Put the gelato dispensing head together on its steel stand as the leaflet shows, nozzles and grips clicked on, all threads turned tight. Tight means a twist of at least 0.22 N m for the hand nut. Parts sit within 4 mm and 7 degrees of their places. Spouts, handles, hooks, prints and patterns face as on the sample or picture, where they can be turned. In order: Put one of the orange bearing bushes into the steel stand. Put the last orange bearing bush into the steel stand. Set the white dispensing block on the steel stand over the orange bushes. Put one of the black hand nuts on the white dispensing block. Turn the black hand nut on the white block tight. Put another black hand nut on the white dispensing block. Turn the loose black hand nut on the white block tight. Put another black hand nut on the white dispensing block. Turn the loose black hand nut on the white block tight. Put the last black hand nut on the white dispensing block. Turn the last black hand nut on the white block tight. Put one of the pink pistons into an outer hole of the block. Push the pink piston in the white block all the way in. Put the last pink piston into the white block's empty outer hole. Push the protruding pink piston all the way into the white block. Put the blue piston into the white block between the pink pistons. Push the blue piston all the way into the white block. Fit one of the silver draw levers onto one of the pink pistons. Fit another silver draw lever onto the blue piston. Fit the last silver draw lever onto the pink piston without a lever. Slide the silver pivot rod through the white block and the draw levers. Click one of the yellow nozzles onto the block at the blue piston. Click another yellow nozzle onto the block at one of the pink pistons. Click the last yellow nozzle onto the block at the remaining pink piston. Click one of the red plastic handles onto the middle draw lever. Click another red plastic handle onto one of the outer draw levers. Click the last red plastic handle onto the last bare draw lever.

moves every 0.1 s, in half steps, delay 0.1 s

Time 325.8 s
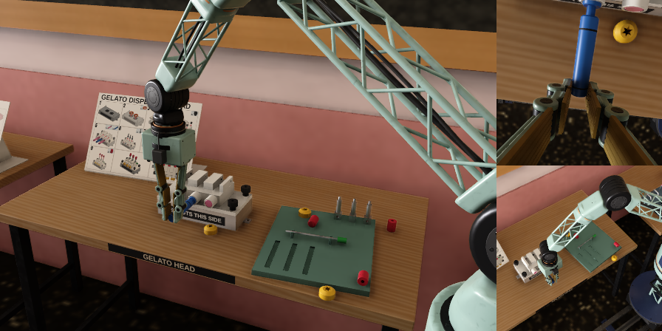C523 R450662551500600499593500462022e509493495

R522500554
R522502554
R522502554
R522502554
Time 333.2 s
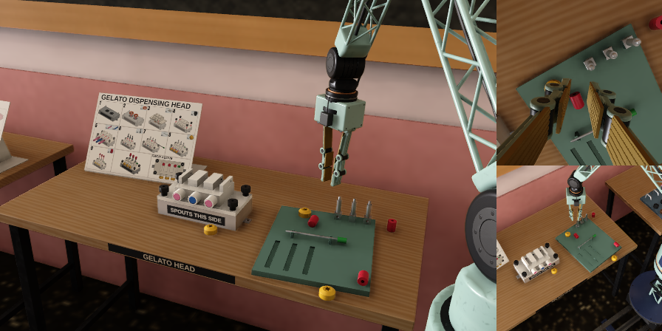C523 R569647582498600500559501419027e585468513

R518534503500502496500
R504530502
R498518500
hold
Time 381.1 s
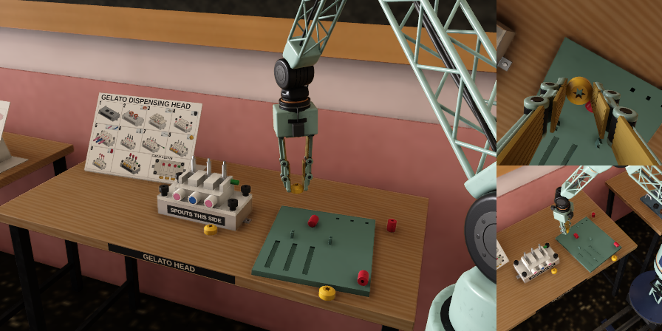C523 R535650583515599501598485514038e551477511

R410468475507468458500
R411474477511468459500
R413480477515468459500
R411482477517468457500
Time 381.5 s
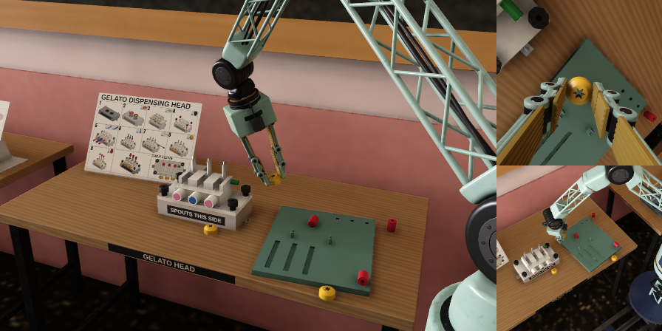C523 R516643578541590513584457534038e527482501

R412488475521468455500
R410492475527468456500
R406498475531466456500
R400502474536464455500
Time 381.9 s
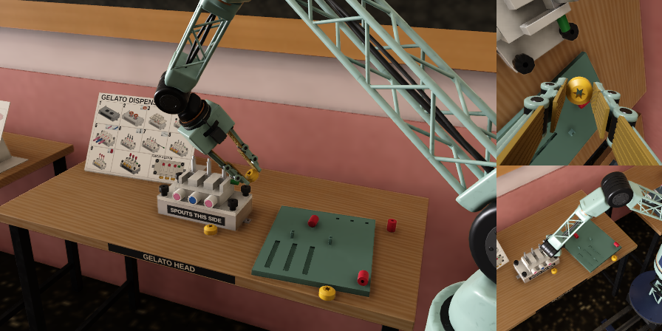C523 R497640573560571537557429541038e501494488

R396508474541460455500
R392514472545456457500
R392520472547454461500
R392528472549454468500
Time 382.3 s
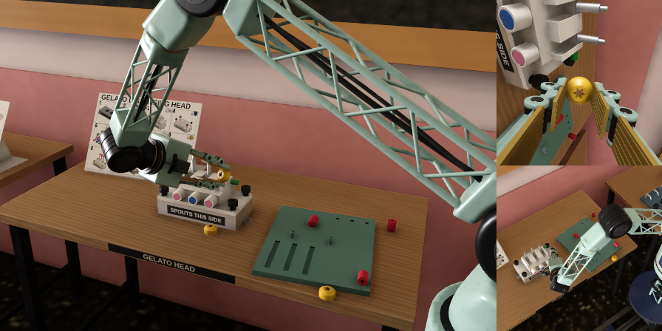C523 R475642567562536570522407529038e476516474

R400540474546456473500
R421556480536462481500
R446566492525470488500
R474570502512482495500
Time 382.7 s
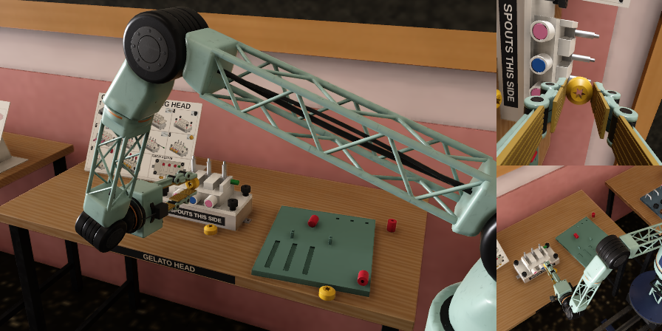C523 R458649563546507589502400506038e464536467

R493570508504490498500
R503564510
R507550515
R509528519
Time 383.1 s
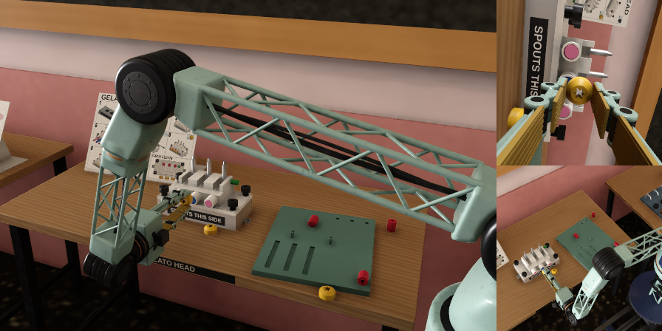C523 R455665564539499592499400500038e459555470

R509512519
hold
hold
hold
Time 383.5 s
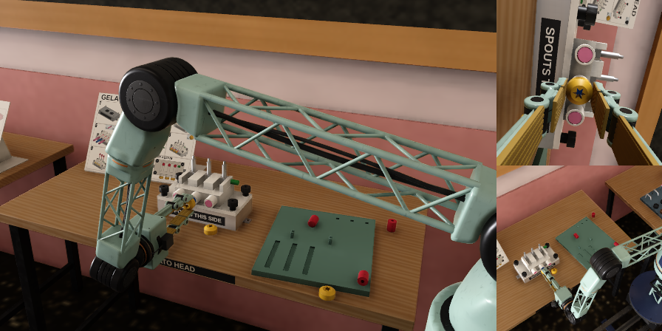C523 R456667567538500593499400501038e460556472

hold
R502500502
R504500506
R505500508
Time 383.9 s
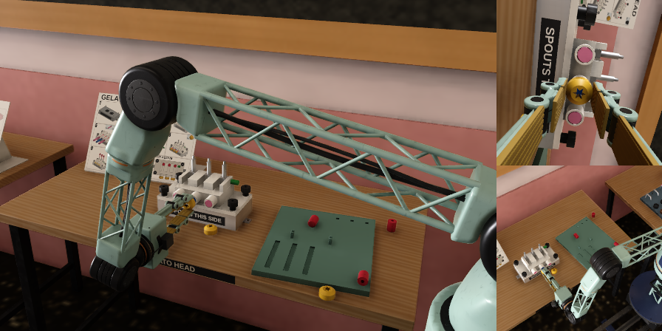C523 R457667568538500592499400501038e460556472

R507500509502500502500
R507500511
R505500510
R505500510
